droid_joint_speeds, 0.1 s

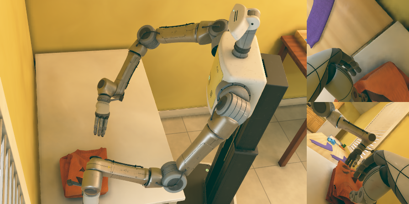R joints 62 31 -100 75 20 28 37, 606 90 907, 8 57 -82, -5 82 56, 32, tips 15 26 134, 24 75 135, 7 75 135, -11 76 132. L joints 24 22 7 80 30 -103 102, 625 395 851, 17 -72 -68, 15 -66 74, 53, tips 13 -16 134, 25 -86 136, 6 -86 135, -12 -86 131. Torso joints 842. Base. Camera 473 1230 2365, -6 -69 -72, -99 -5 12

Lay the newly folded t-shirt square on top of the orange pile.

[0.00, -0.01, -0.01, -0.02, 0.00, 0.01, 0.00, 0.69, 0.000, 0.000, 0.000, 0.000, 0.000, 0.000, 0.000, 0.000, 0.000, 0.000, 0.000, 0.000, 0.20, 0.17, -0.14, 0.05, 0.13, -0.35, -0.35, 0.58, 0.000, 0.000, 0.000, 0.000, 0.000, 0.000, 0.000, 0.000, 0.000, 0.000, 0.000, 0.000, 0.000, 0.000, 0.000, 0.00]
